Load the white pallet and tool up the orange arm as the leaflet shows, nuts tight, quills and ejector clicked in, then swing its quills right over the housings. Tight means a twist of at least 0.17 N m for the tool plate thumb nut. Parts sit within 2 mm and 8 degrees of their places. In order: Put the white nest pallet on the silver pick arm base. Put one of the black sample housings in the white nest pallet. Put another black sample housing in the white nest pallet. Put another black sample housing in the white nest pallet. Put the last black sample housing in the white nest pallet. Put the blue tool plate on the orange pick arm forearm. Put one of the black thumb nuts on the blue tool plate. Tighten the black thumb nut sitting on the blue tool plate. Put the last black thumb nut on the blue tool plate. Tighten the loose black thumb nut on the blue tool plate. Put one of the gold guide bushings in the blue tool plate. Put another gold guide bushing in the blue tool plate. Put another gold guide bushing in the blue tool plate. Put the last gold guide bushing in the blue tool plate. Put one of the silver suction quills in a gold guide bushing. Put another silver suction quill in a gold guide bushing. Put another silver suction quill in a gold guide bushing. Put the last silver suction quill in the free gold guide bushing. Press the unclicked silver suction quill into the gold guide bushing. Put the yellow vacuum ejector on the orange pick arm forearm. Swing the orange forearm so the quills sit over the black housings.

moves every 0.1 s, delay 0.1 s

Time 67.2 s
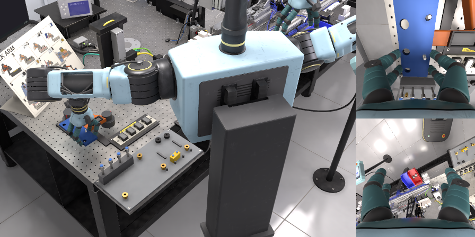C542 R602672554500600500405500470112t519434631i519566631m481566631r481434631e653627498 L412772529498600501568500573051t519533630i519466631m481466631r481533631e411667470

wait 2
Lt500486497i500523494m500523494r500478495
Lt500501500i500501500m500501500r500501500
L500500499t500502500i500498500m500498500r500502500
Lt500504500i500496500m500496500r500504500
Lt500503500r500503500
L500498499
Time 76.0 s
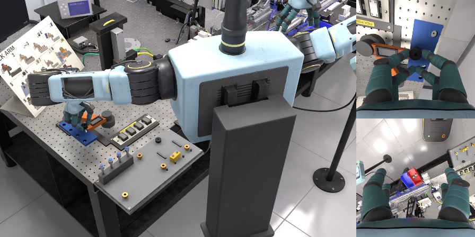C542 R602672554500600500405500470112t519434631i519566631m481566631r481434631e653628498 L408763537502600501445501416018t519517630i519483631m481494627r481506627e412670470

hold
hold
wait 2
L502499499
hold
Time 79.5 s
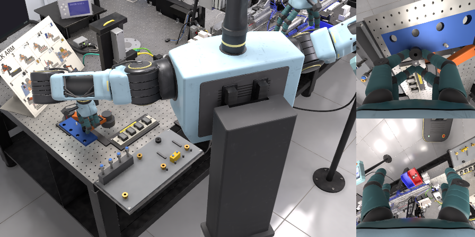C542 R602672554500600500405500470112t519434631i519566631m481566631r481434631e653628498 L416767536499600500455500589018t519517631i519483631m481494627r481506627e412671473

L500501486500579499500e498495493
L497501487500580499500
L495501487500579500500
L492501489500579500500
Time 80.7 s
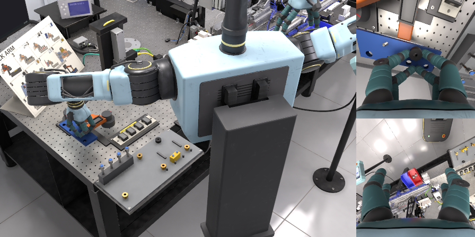C542 R602672554500600500405500470112t519434631i519566631m481566631r481434631e653627498 L410768530500600500583500444018t519517631i519483630m481494627r481506627e411668468

L495501507499558500500
L497500505500538500500
hold
hold
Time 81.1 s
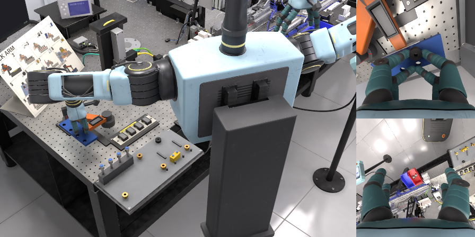C542 R602672554500600500405500470112t519434631i519566631m481566631r481434631e653628498 L408767533501600500536500407018t519517631i519483630m481494627r481506627e411669470

L500501499500502501500
hold
hold
hold
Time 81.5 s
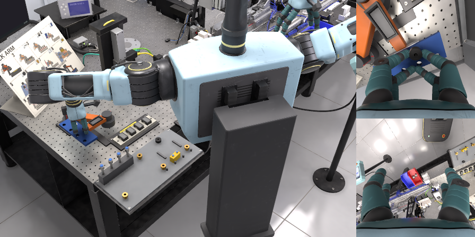C542 R602672554500600500405500470112t519434631i519566631m481566631r481434631e653628498 L408767533500600500532500405018t519517631i519483630m481494627r481506627e411669470

Lt500495499i500508497m500502499r500498499
Lt500499500i500499500m500501500r500501500
Lt500502500i500498500m500498500r500502500
Lt500504500i500496500m500496500r500504500
Lt500506500i500495500m500490501r500509501
Lt500505500i500495500m500488502r500511502
Lt500502500i500498500m500489503r500511503
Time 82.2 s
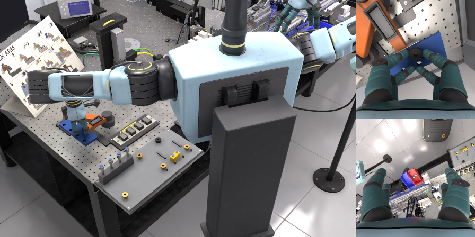C542 R602672554500600500405500470112t519434631i519566631m481566631r481434631e653628498 L408768533500600500532500405026t519521631i519479631m481489628r481511628e412669470

Lr500508502
L503498499500493500500m500495501
L506497499500479500500m500497501r500503501
L509497499500461500500
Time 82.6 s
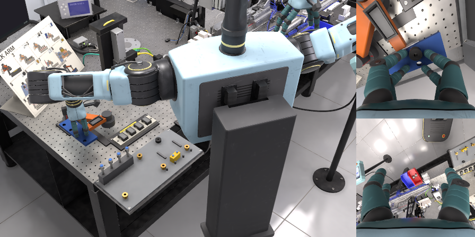C542 R602672554500600500405500470112t519434631i519566631m481566631r481434631e653628498 L408768533500600500534500406031t519523631i519476631m481479631r481521630e411669470

L511498499500445500500
L510499499500434500500
L508499499500428500500e500498502
L507499499500425500500
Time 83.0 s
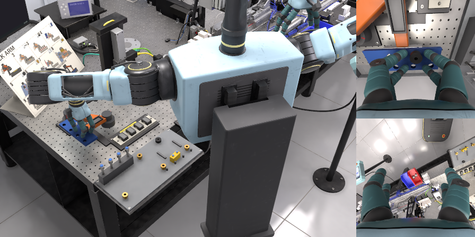C542 R602672554500600500405500470112t519434631i519566631m481566631r481434631e653628498 L411767533500600500576500435031t519523631i519477631m481477631r481523631e411669469

L506499499500425500500
L505500499500425500500
L504500500500425500500
L504500501500424501500
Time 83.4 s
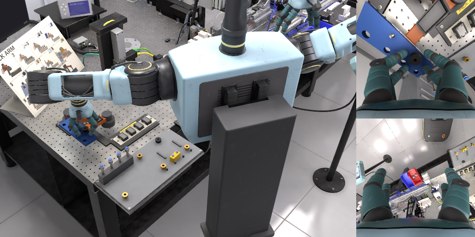C542 R602672554500600500405500470112t519434631i519566631m481566631r481434631e653628498 L412767533500600500600500503031t519523631i519477631m481477631r481523631e411669470

L504499502500424501500
L503499502500424501500
L503499503501425500500e501501504
L502500503501425500500
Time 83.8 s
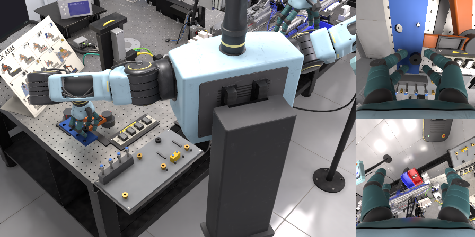C542 R602672554500600500405500470112t519434631i519566631m481566631r481434631e653628498 L414767533500600500564500577031t519523631i519477631m481477631r481523631e412670470

L501500504500425500500
L499500503500424500500
L499499503500424500500
L498499502500425500500e500499504
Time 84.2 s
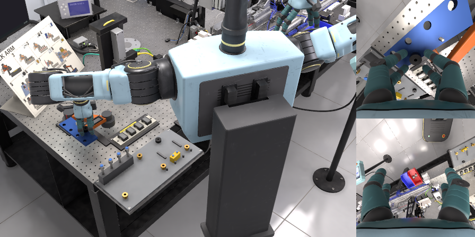C542 R602672554500600500405500470112t519434631i519566631m481566631r481434631e653627498 L414767535500600500474500597031t519523631i519477631m481477631r481523631e412670471

L498499502500425500500
L497499502500425500500
L496499501500424500500
L496500500500424500500
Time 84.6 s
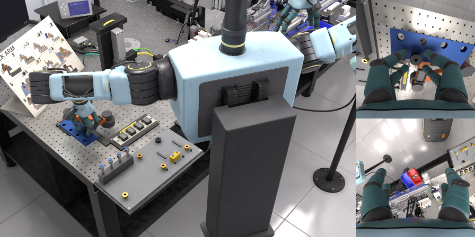C542 R602672554500600500405500470112t519434631i519566631m481566631r481434631e653628498 L413767536500600500411500545031t519523631i519477631m481477631r481523631e412670471

L496500499500425500500
L495500498500425500500
L493499499500425500500
L491499500500429500500
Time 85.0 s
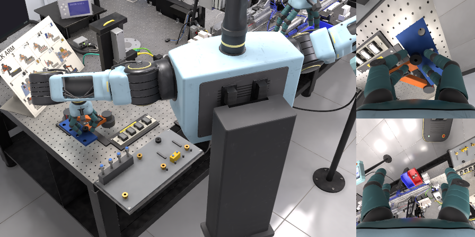C542 R602672554500600500405500470112t519434631i519566631m481566631r481434631e653628498 L412767536500600500407500463031t519523631i519477631m481477631r481523631e412671471

L490500499500438500500e501500503
L491500499500455500500t499488500i500511500m500512500r500488500
L495499499500474500500
L498499499500488500500t500492500i500508500m500505500r500493500
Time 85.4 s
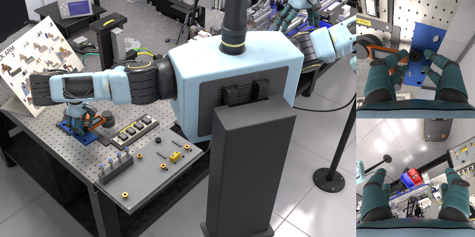C542 R602672554500600500405500470112t519434631i519566631m481566631r481434631e653627498 L409767536500600500454500411026t519521631i519478631m481479631r481521631e412671471

Lt500498498i500504498m500503498r500498498
Lt500494496i500510495m500507496r500494496
Lt500491495i500515493m500512494r500489494
L501499500500508500500
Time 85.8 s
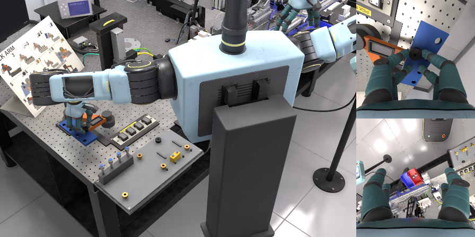C542 R602672554500600500405500470112t519434631i519566631m481566631r481434631e653627498 L408767536500600500464500407019t518517631i519482631m481488630r481512630e412671472

L502499502500521500500t500488496i500515494m500508497r500492497
L504499504500539500500
L506499506500556500500
L508499506500567500500t500489497
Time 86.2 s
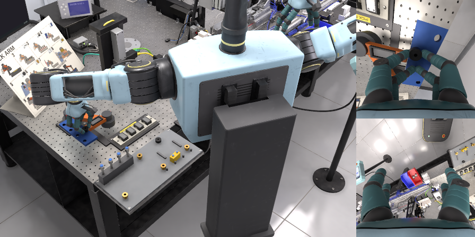C542 R602672554500600500405500470112t519434631i519566631m481566631r481434631e653627498 L408767537500600500447500415018t519517630i519483630m481494627r481506627e413671472

L510499505500573500500
L512499503500575500500e500497505
L513499501500576500500
L513499498500576500500
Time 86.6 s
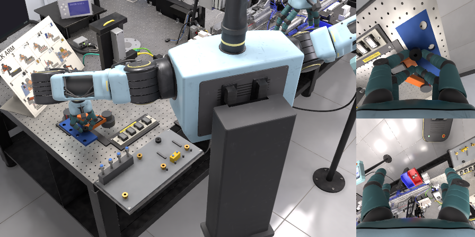C542 R602672554500600500405500470112t519434631i519566631m481566631r481434631e653627498 L411767539500600500403500476018t519516631i519483630m481494628r481506627e413672474

L512499496500576500500
L511499493500576500500
L510499491500575499500
L508499489500575499500
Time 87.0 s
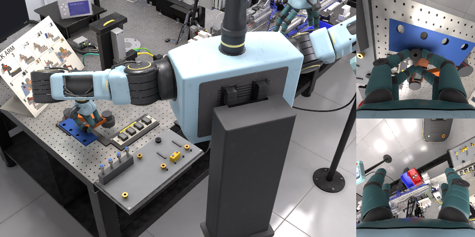C542 R601672554500600500405500470112t519434631i519566631m481566631r481434631e653628498 L415767538499600500418499558018t519516631i519482630m481494628r481506627e413671473

L506499488500576500500e498494494
L503499487500576500500
L501499487500576500500
L498499487500576500500
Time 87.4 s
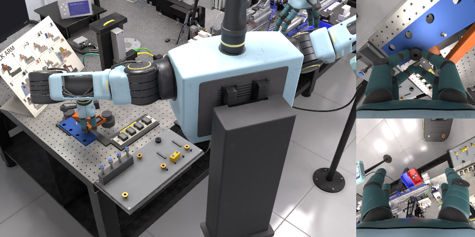C542 R601672554500600500405500470112t519434631i519566631m481566631r481434631e653628498 L417767535500600500490500599018t519517631i519483630m481494628r481506627e412670471

L496499488500576500500
L494499489500576500500
L492499491500576500500
L490499493500576500500
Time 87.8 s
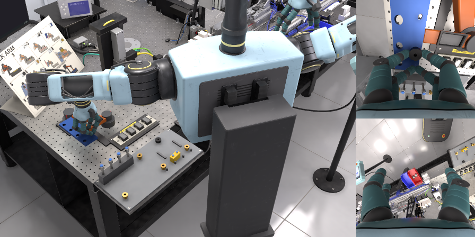C542 R602672554500600500405500470112t519434631i519566631m481566631r481434631e653628498 L416767531500600500568500573018t519516631i519482630m481494628r481506627e411669468

L489499495500576500500e500498500
L488499498500576500500e500497502
L488499500500576500500e500497505
L489499503500576500500
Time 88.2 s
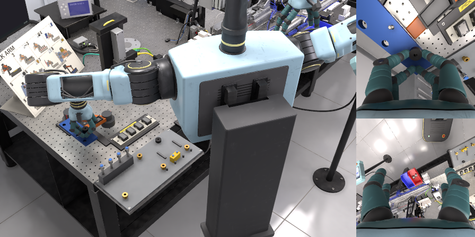C542 R602672554500600500405500470112t519434631i519566631m481566631r481434631e653627498 L412767530501600500600499497018t519516631i519482630m481494628r481506627e411668467

L490499505500576500500
L492499507501571500500
L494499507501562500500
L496499505501546500500
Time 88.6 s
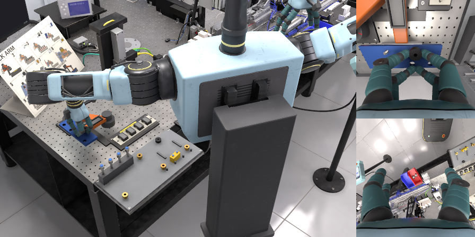C542 R602672554500600500405500470112t519434631i519566631m481566631r481434631e653628498 L409768531501600499565499424018t519516631i519482630m481494628r481506627e411668469

L498499503500527501500
hold
hold
hold
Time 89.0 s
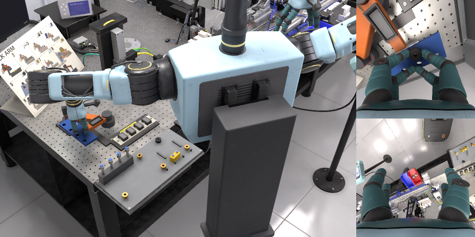C542 R602672554500600500405500470112t519434631i519566631m481566631r481434631e653628498 L408768533500600500530500405018t519516631i519483630m481494628r481506627e412669470

hold
Lt500492497i500512496m500504498r500496498
Lt500497499i500504499m500501499r500499499
Lt500501500i500499500m500499500r500501500
Lt500503500i500497500m500497500r500503500
Lt500505500i500495500m500495501r500505501
Lt500506500i500493500m500489502r500511502
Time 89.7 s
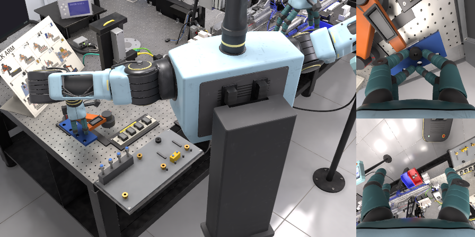C542 R602672554500600500405500470112t519434631i519566631m481566631r481434631e653628498 L408767533500600500529500404023t519519631i519480631m481492628r481508628e412669470

Lt500504500i500497500m500488503r500512503
Lt500501500m500490502r500510502
L502499499500498500500i500501500m500493501
L504499498500486500500m500496501r500504501
